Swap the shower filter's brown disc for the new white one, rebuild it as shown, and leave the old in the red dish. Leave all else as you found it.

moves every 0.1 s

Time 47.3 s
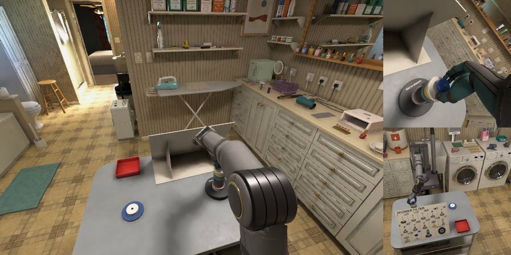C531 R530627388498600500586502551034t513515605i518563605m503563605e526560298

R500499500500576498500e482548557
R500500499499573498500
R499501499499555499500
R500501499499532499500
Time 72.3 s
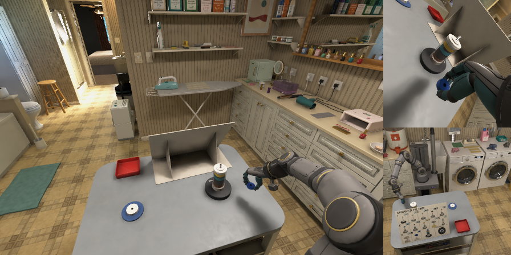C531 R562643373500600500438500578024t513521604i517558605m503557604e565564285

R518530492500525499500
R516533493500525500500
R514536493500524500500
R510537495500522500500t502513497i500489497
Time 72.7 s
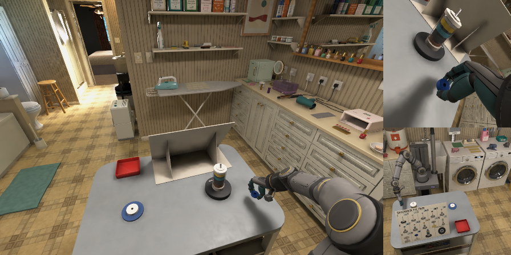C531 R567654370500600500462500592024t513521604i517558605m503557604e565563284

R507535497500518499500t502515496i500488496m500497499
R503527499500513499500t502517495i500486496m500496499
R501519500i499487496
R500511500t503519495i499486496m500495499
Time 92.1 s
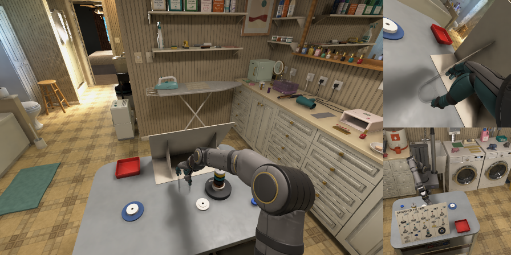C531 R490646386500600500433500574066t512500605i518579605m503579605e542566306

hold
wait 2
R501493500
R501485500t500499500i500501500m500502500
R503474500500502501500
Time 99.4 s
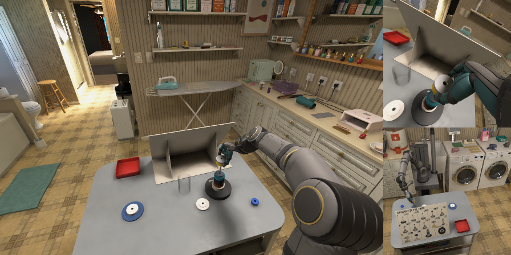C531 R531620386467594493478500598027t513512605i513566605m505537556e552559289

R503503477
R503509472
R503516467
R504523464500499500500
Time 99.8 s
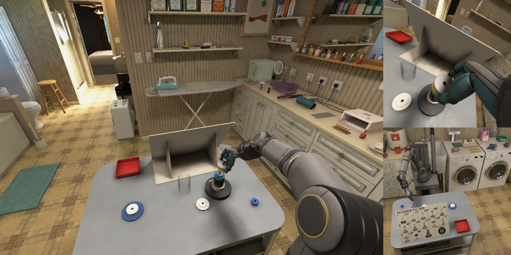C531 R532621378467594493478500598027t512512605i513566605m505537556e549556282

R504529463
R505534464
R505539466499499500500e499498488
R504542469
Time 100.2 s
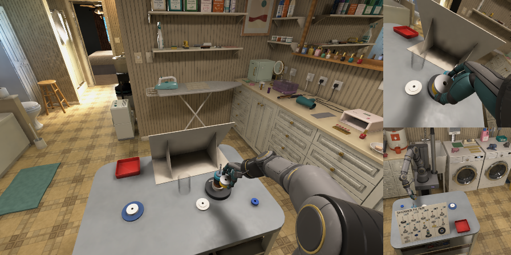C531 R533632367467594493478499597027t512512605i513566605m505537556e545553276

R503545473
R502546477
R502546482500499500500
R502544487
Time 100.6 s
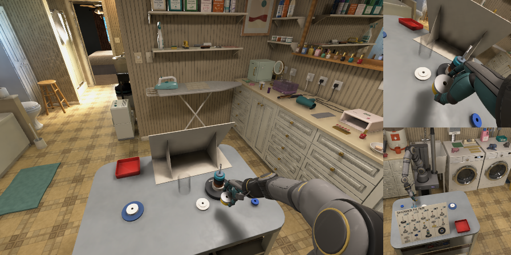C531 R534646358467594492477500597027t512512605i513566605m505537556e553555276

R501540491
R501535495
R500529497
R500524499
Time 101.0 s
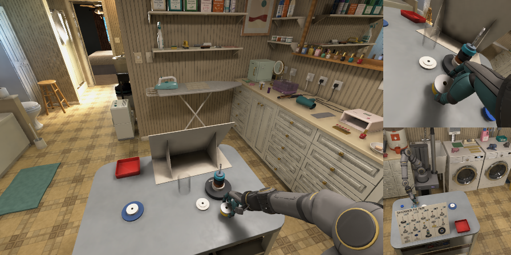C531 R534658356467594492476500597027t512512605i513566605m505537556e564561279

R500517500
R500512500
hold
R500504501t500504500i500496500
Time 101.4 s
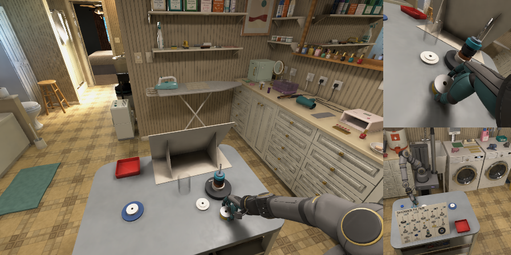C531 R534663356467594492476500597027t512512605i513566605m505537556e568565281

Rt500501500i500499500
Rt500499500i500501500
Rt500499500i500501500
R500500500t500498500i500502500
Rt500497500i500503500
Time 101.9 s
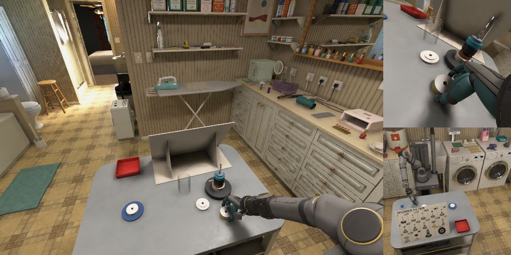C531 R534664356467594492476500597030t512510605i512568605m505537556e568565281

Rt500494500i500506500m500500501
Rm500500503
Rm500500505
hold
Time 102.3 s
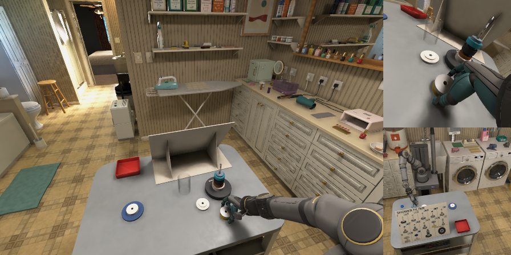C531 R534664356467594492476500597038t512505605i512574605m505537560e568565281

Rm500500503
hold
hold
R500493501
R500486501t500499500i500502500
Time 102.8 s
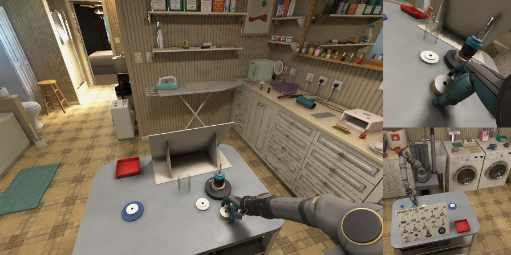C531 R534663356467594492476500597039t513504605i512574605m505537562e568565281

R500476501
R500468501
R500457503
R499448506
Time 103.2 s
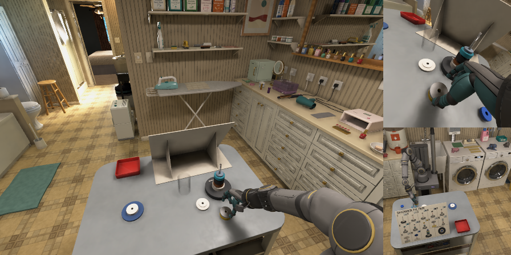C531 R534652356467594492476500597040t513503605i512576605m505537562e560559277

R498442512
R497439518499501500500
R497440526
R496442534
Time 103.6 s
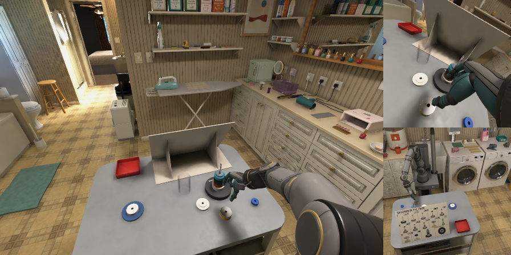C531 R534633362468594492477500597040t513503605i512576605m505537562e543553274

R495449542500501501500
R495457548
R495468550
R495480549
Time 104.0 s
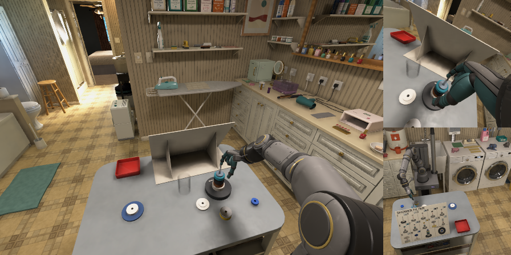C531 R532619377467594492477501597040t513503605i512576605m505537562e548555279

R495493543501501500500
R496502535
R497508523
R498509513500501500500
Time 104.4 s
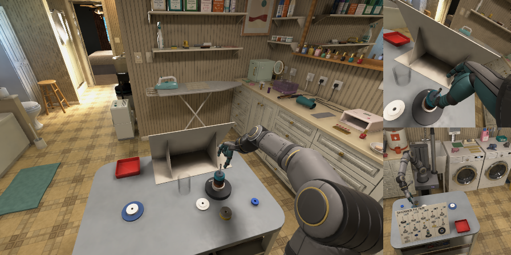C531 R531620387467594492478500598040t513503605i512576605m505537562e554560289

R499508506
hold
hold
hold
hold
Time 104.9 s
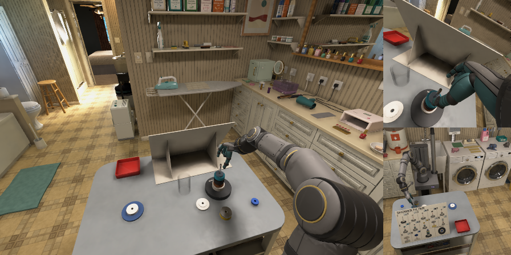C531 R530621388467594492479500598040t513503605i512576605m505537562e554561291

R501505500
R501512500
R501521500
R500528501
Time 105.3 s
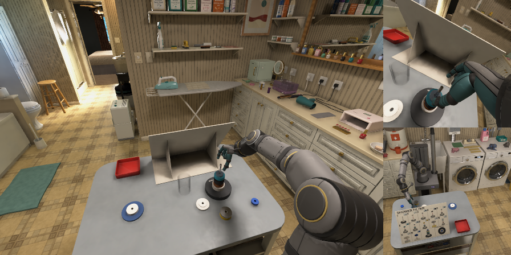C531 R531625388467594492479500598040t513503605i512576605m505537562e555561291

R500534501
R500538501
R500536500
R500531500
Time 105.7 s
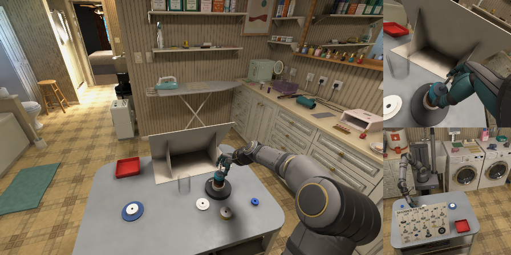C531 R530637388466594492479500598040t513503605i512576605m505537562e558564294

R500523500
R500516500
hold
hold
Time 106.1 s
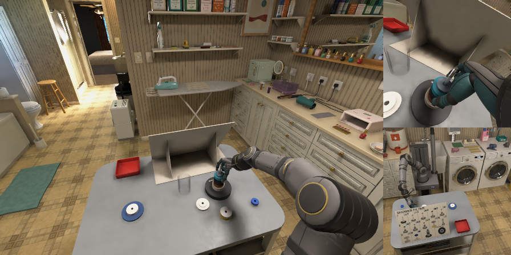C531 R531642388467594492479500598040t513503605i512576605m505537562e560566296

R500501500
Rt500502500i500497500
Rt500508500i500491500
Rt500511500i500488500
Rt500510500i500493500
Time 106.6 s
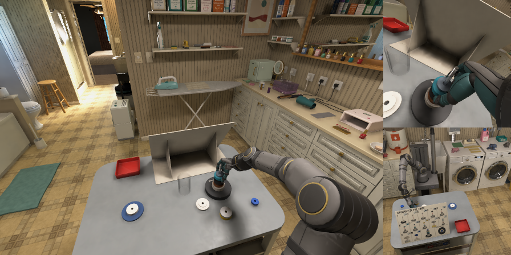C531 R531642388467594492479500598030t513509605i512568605m505537562e560566296

Rt500507500i500495500
Rt500499500
Rt501501500i501494500m500500498
Rm500500497
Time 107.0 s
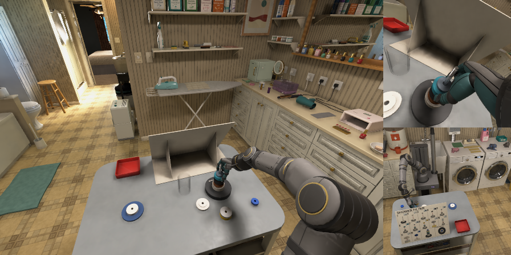C531 R531642388467594492479500598028t512510605i512566605m505537562e560566296

Rt501506499i501494499
Rm500500497
Rt500506499i500494499
Rm500500497
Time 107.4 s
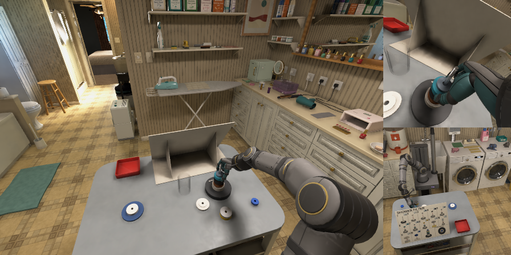C531 R531642388467594492479500598028t513510604i513565605m505537558e560566296

hold
R500498500
R500494500
R500488501
R500481501
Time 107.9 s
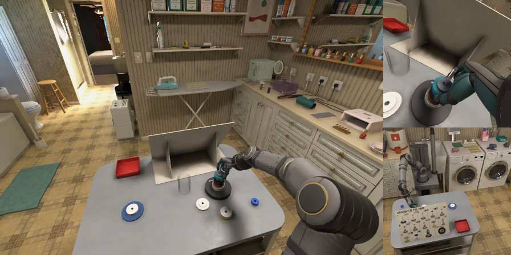C531 R530641388467594492479500598028t513510604i512565605m505537556e559566295

R500474501
R500468500500501500500
R500464500
R500462500500502500500
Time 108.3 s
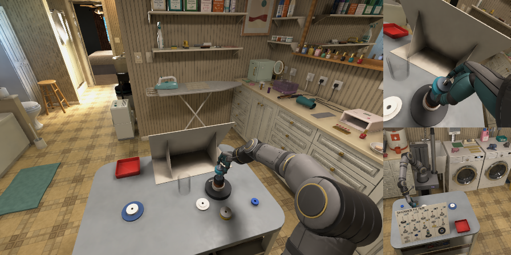C531 R530632388467594493479500598028t513510604i512565605m505537556e556563293

R500464500
R501469500500502500500
R504476500
R509483501
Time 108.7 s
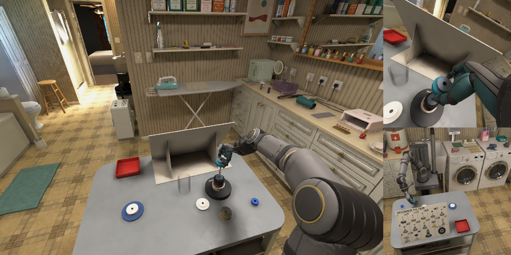C531 R531621388467594494481500598028t513510604i512565605m505537556e553560290

R515491501500501500500
R521499501500502500500
R526507501
R531514501500503500500
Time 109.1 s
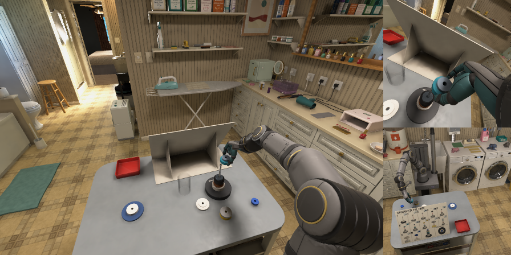C531 R536620388466594494483500599028t513510604i512565605m505537556e554560290

R535522502500503500500e520510503
R537530502500504500500
R536536502500504500500
R534541501500504500500
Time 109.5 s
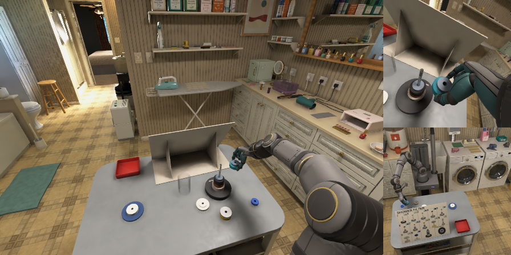C531 R548628389466594495487500599028t513510604i512565605m505537556e561564291

R531545501500504500500
R527548500500504500500
R522549500500504500500
R517549500500504499500
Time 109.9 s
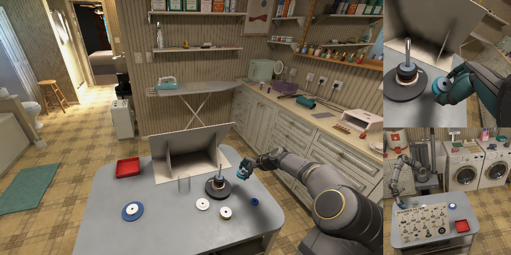C531 R557643389466594497491500600028t513510604i512565605m505537556e568570293

R512546500
R508541500500503499500
R504535500500502500500
R502529500500502500500
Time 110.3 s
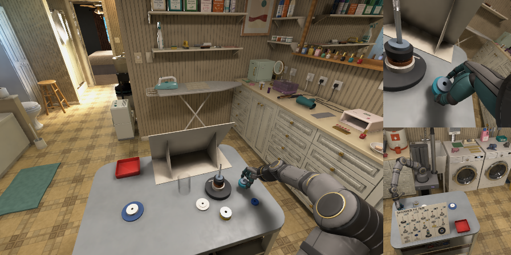C531 R560657389466594498494500600028t513510604i512565605m505537556e572576296

R500522500
R500515501
R499509500
R500505500
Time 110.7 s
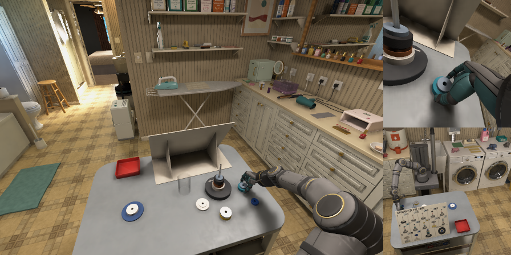C531 R560663389466594498495500600028t513510604i512565605m505537556e574579298

Rt500503500i500497500
R500501500t499500500i500499500
Rt500499500i500501500
Rt500498500i500502500
Rt500498500i500502500
